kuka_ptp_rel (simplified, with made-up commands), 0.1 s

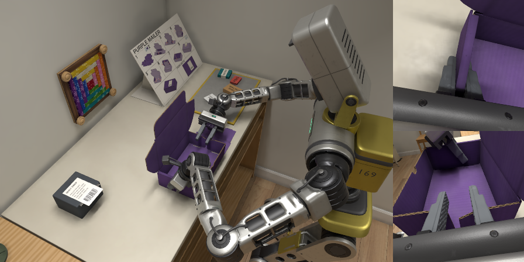R joints 40 41 -52 86 -51 51 -88, 479 -62 72, 12 97 -23, 99 -10 9, 32. L joints 61 42 -74 105 -137 73 57, 521 156 31, 51 -6 -86, -11 -99 0, 9. Torso joints 364. Base. Camera 178 819 1010, 25 -68 -69, -94 -34 0

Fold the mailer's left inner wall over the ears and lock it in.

R: PTP_REL {A1 0.51, A2 -0.54, A3 -0.54, A4 0.41, A5 -0.83, A6 -0.91, A7 0.95}
R: GRIP(40.9)
L: PTP_REL {A1 0.02, A2 0.05, A3 -0.03, A4 0.03, A5 0.02, A6 -0.05, A7 0.02}
L: GRIP(7.8)
